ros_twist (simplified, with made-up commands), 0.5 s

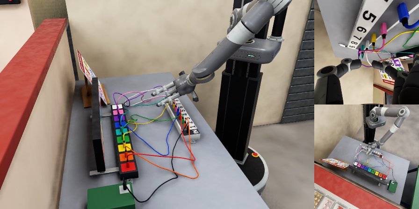R 373 -233 915, -28 -69 -67, 94 -35 -3, 25, tips 0 -25 158, 30 125 157, 0 23 160, -30 125 157. Base. Camera 1479 369 1535, -74 -47 -48, -53 85 -1

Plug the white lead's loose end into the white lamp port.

twist: {linear: {x: -0.014, y: -0.006, z: 0.091}, angular: {x: 0.13, y: -0.21, z: -0.19}}
gripper: {position: 0.026}
thumb: {thumb_x: 0.000, thumb_y: 0.000, thumb_z: 0.000}
index: {index_x: 0.000, index_y: 0.000, index_z: 0.000}
middle: {middle_x: 0.000, middle_y: 0.000, middle_z: 0.000}
ring: {ring_x: 0.000, ring_y: 0.000, ring_z: 0.000}
cmd_vel: {linear: {x: 0.000, y: 0.000}, angular: {z: 0.000}}
